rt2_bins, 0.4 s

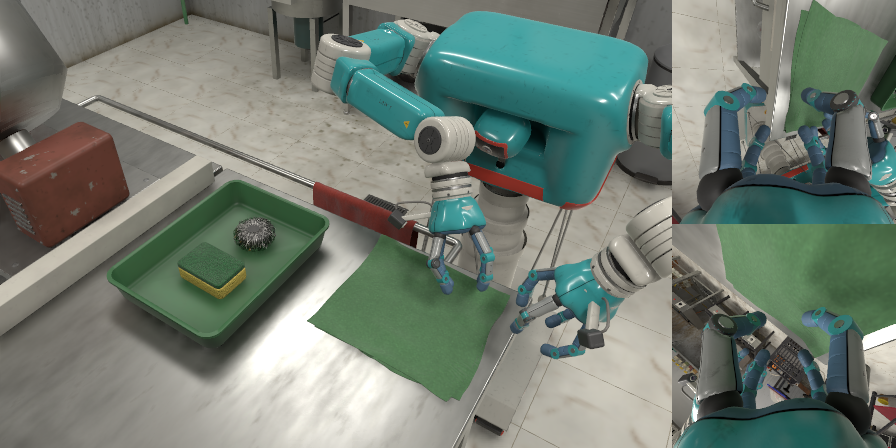R 586 110 59, 44 46 -77, -87 44 -23, 54, tips 0 -34 123, 34 0 123, 0 34 123, -33 0 123. L 626 227 82, 9 -45 -89, 81 -49 33, 53, tips 0 33 123, 34 0 123, 0 -33 123, -34 0 123. Camera 1172 270 672, -63 -42 -65, -55 83 0

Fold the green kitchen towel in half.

0 123 114 129 137 161 85 145 128 128 128 128 128 128 128 128 128 128 128 128 128 128 128 128 128 128 147 128 128 128 128 128 128 128 128 128 128 128 128
